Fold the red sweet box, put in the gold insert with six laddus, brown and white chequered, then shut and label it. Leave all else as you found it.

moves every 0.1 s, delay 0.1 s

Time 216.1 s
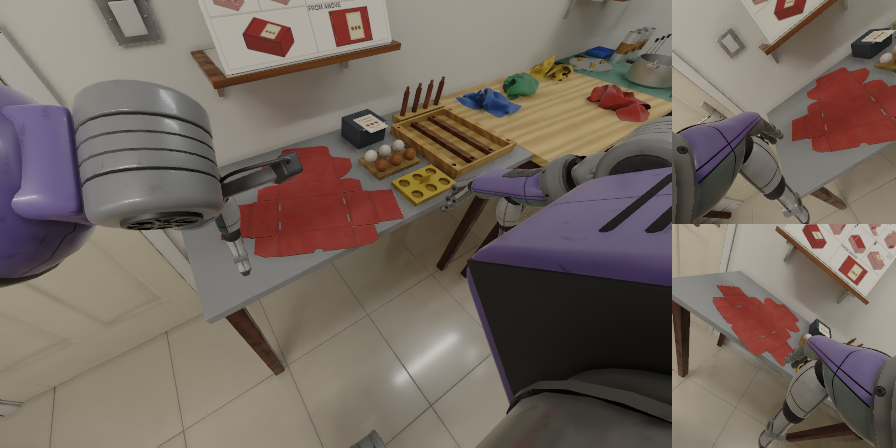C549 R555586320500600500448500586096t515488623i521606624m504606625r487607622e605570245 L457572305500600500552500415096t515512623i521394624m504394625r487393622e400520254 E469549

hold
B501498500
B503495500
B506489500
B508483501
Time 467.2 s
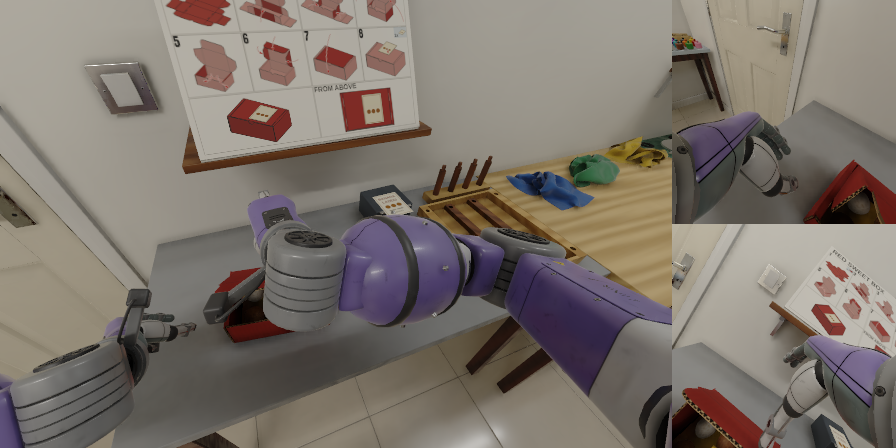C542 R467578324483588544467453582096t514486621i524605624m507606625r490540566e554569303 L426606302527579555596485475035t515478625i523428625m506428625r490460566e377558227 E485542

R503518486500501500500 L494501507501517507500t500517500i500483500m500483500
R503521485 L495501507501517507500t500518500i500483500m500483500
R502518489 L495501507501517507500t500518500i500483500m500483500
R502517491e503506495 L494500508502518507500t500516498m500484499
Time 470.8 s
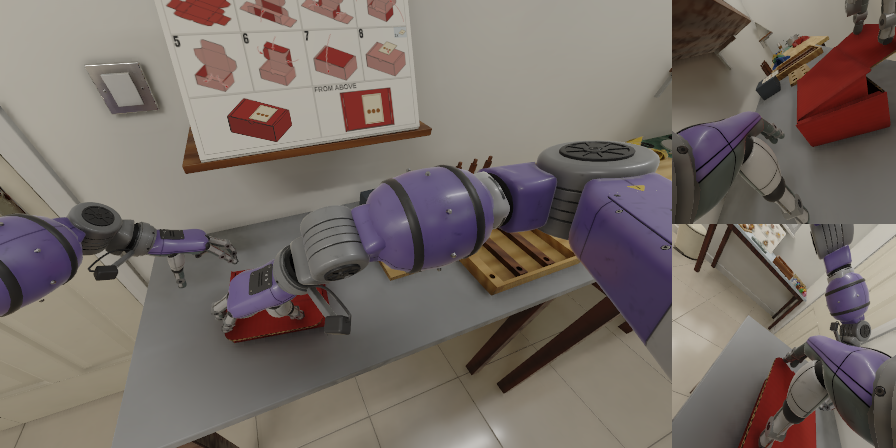C542 R465600302492598519402495483096t515488623i524605624m507606625r490540566e565542309 L423619342512599505414513451096t515512623i524394624m506393626r490460566e391550259 E485542

R497501494499483493500 L546502513500515502500
R498501496499488495500 L552500511500513501500
L552499510500511500500e531500522
L553499509e528498518
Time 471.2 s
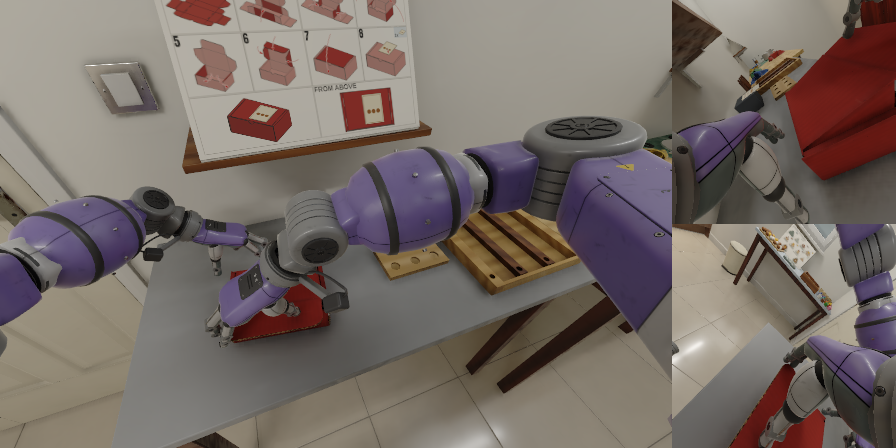C542 R464601300496598517407503464096t515488623i524606624m506606625r490540566e559536311 L443620347511599503405511471096t515512623i524394624m506393626r490460566e405553271 E485542

L549498509501502500500e522498513
L531499502
L513499496
L502498493
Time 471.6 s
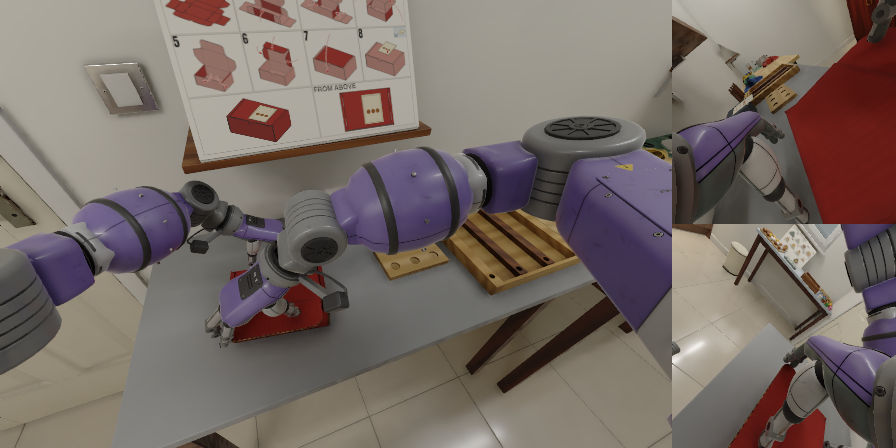C542 R464601300496598517407503464096t515488623i524606624m506607625r490540566e558536311 L460619349511599503404511474096t515512623i524394624m506393626r490460566e414552277 E485542

L501499492
Rm500500501 L501499492
L501499493
L500500496
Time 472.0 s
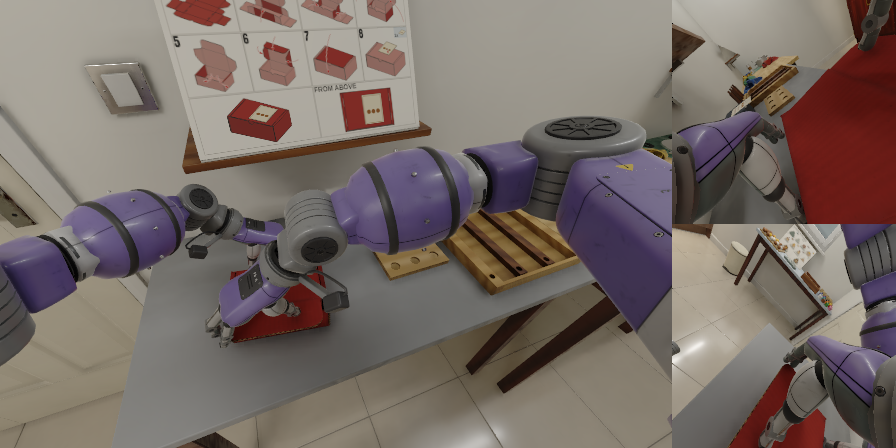C542 R464601300496598517407503464096t515488623i524606624m506607626r490540566e559536312 L460619346511599504404512474096t515512623i524394624m506393626r490460566e409551275 E485542

L500500498
hold
hold
R500513496
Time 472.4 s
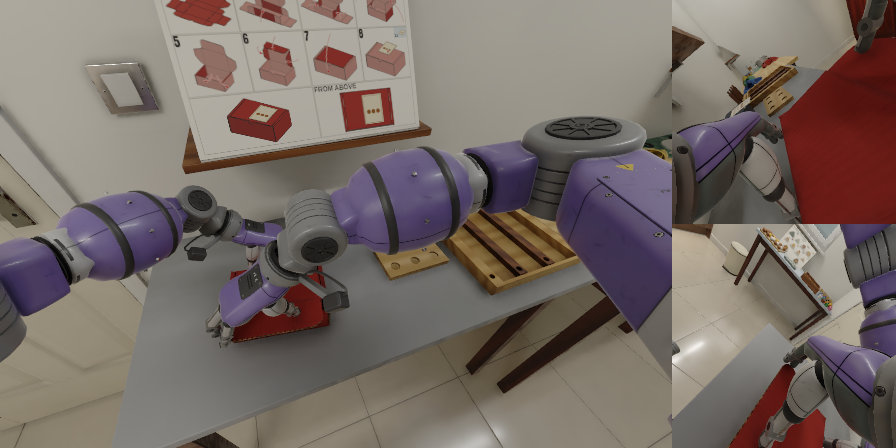C542 R464601300496598517407503464096t515488623i524606624m506607626r490540566e559536311 L460619345511599504404512474096t515512623i524394624m506393626r490460566e409551274 E485542

R500526493m500499499e496512500
R501530493
R501526495
R501525495m501500500
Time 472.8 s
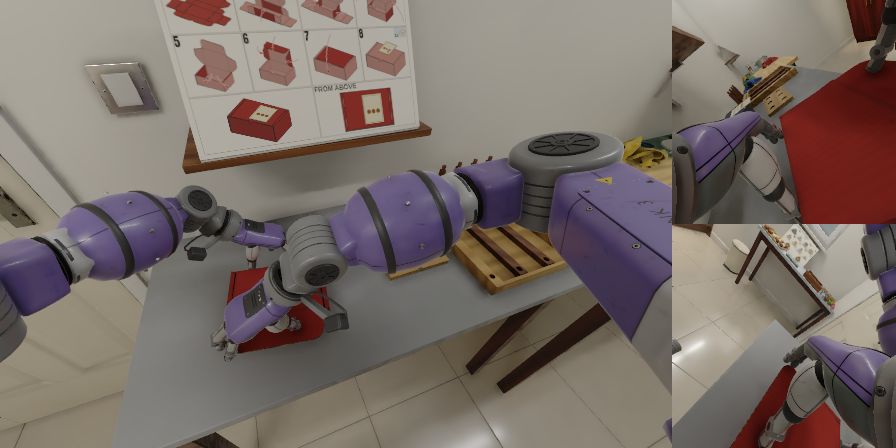C542 R464611298496598517407503464096t515488623i524606624m506606625r490540566e558540311 L460619345511599503404512474096t515512623i524394624m506393626r490460566e409551274 E485542

R501524496
R502525495
R502525495t503502501
R502523496m500501500
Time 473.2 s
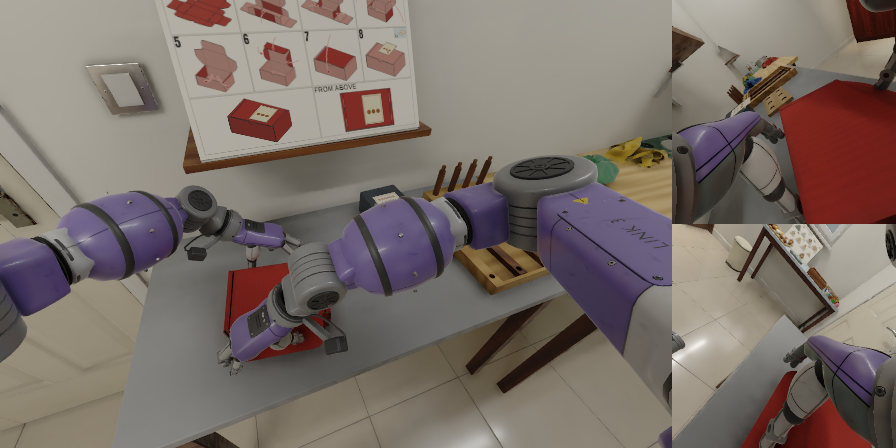C542 R464620295497598517407504464096t514485622i524606624m507606625r490540566e556547311 L460619345511599504404512474096t515512623i524394624m506393626r490460566e409551275 E485542

R501517497t502504502
R501504500500500501500t500505502
R500491504
R499483506e501484504
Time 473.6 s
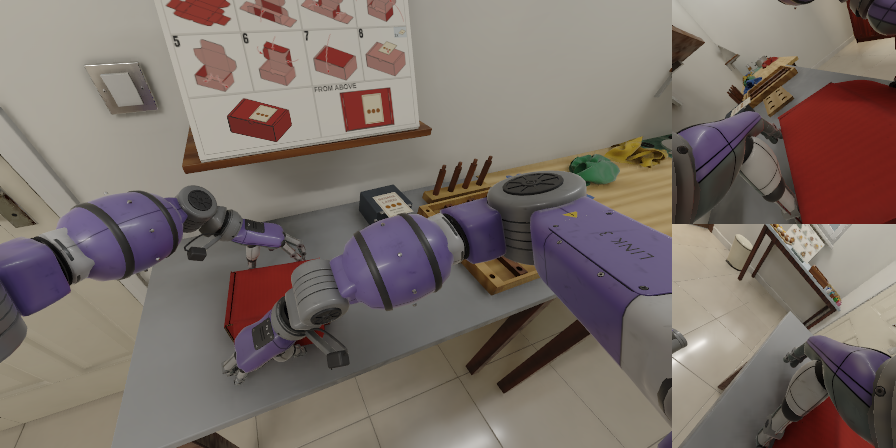C542 R465624294497598517407503465096t518489624i524606624m507607625r490540566e556552309 L460619345511599503404512474096t514512623i523394624m506393626r490460566e409551274 E485542

R498480508t496500500 Li501500500
R497479510t494500499 Lt502500500
R497481513t492499499
R497484516t491500499 Lt503500500i502500500
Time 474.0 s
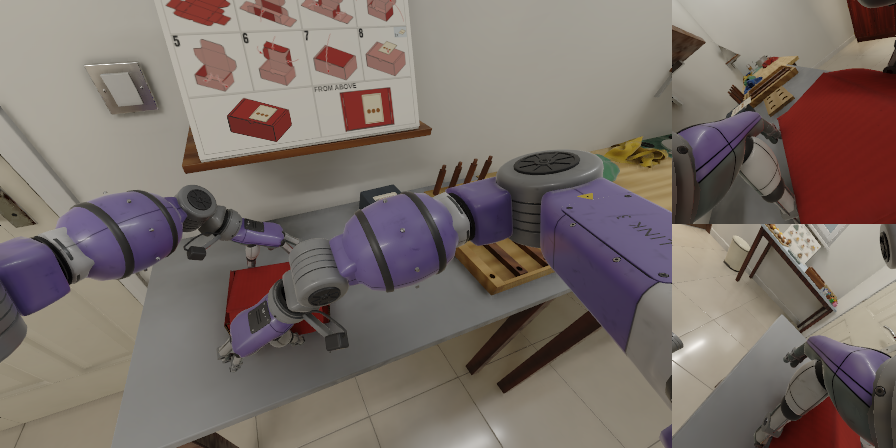C542 R464616298497598517406503465096t521488623i524606624m507607625r490540566e557544311 L460618346511599504404512474096t513512623i522394624m506393626r490460566e409551274 E485542

R496487519t490500500 Lt504500500
R495491521t490500499 Li503500500
R496494516t491500499 Lt504500500i503499500
R501494494504499500500t492499499 Lt504500500
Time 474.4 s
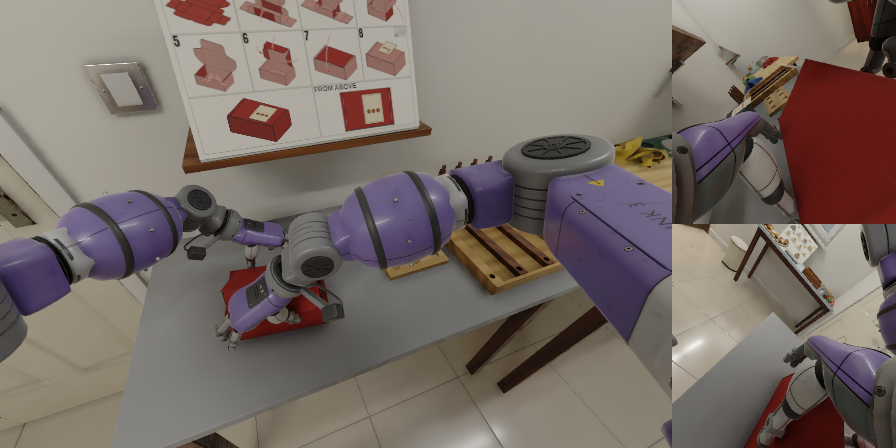C542 R462612304496598517406503465096t515489623i524606624m507607625r490540566e556541311 L460618346511599504404512474096t514512623i523395625m506393626r490460566e409551274 E485542

R506491471507500501500t494499499 Lt504501500
R507484471504499505500
R505477482501498507500t503499500
R504475488499497508500t506499501 Lt499500500i499500500
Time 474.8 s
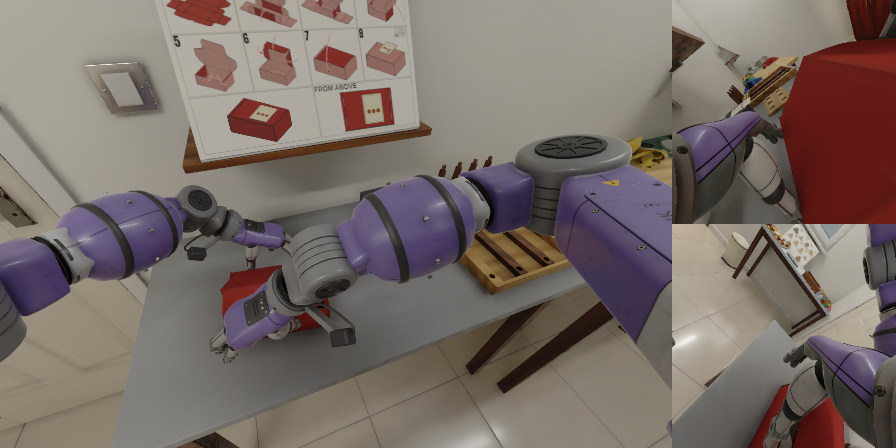C542 R464605295490597524407499464096t509488622i524606624m507607625r490540566e561540311 L460618345511599503404512474096t517513623i525394624m506393626r490460566e409551274 E485542

R504474490498497509500e518491495
R503474495498498509500e519486496
R502473500497498508500t501500500e516485496 Lt499500500
R502473503496497508500
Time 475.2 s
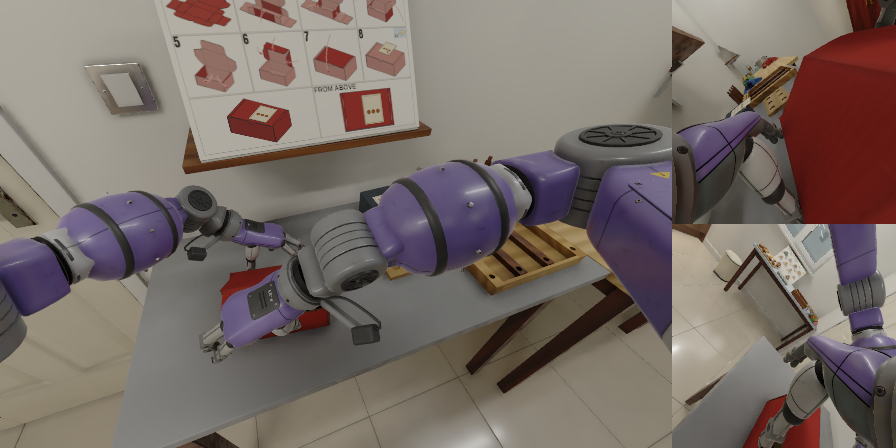C542 R465595293478595521409487461096t515488623i524606624m507607625r490540566e567537309 L460619345511599503404512474096t516512623i524394624m506393626r490460566e409551274 E485542

R501474506497497508500
R498482521497498506500
R495492533498499504500
R496497526499499503500
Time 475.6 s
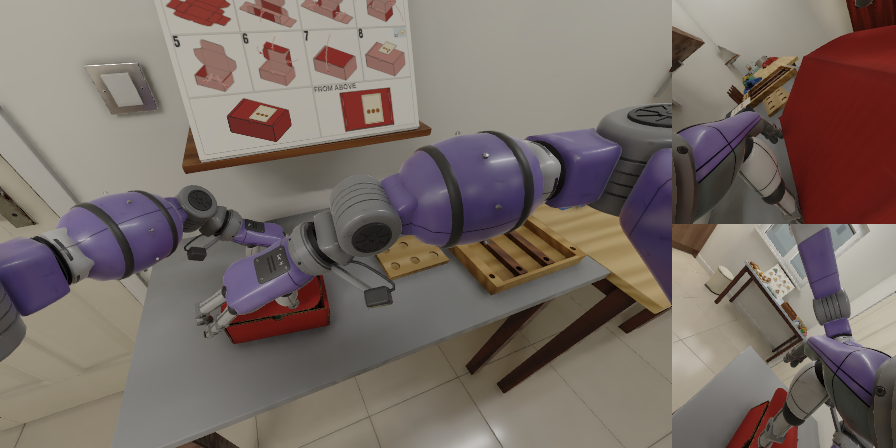C542 R465585299468593516412477459096t515488623i524606624m507607625r490540566e573532307 L460618345511599504404512474096t515513623i524394624m506393626r490460566e409551275 E485542

R498500509
hold
hold
hold
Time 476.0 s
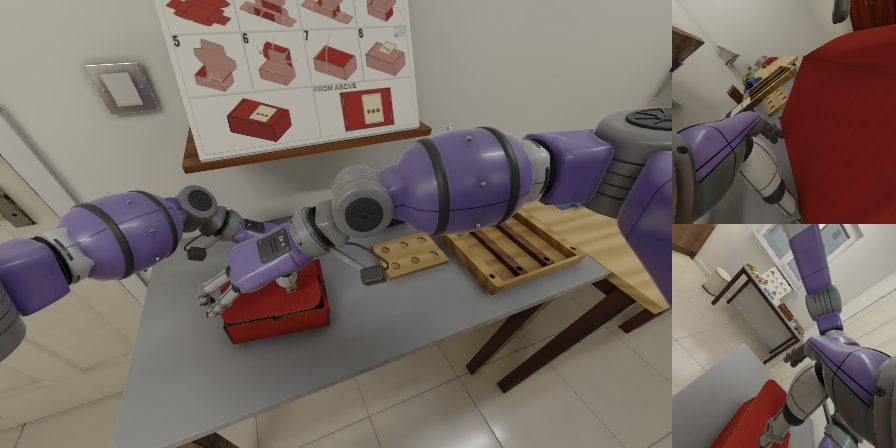C542 R464585303466593515413475458096t515488623i524606624m507607625r490540566e573532307 L460619345511599504404512474096t515513623i524394624m506393626r490460566e409551274 E485542

hold
hold
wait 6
R501506498
R501512497
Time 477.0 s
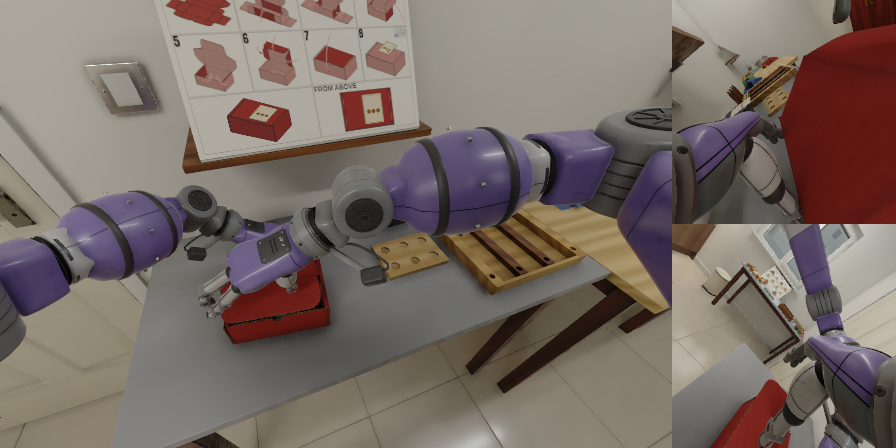C542 R464585303466593515413475458096t515488623i524606624m507607625r490540566e573532307 L460619345511599503404512474096t515513623i524394624m506393626r490460566e409551274 E485542

R501514496500499500500
R501514496
R501515497
R500515499
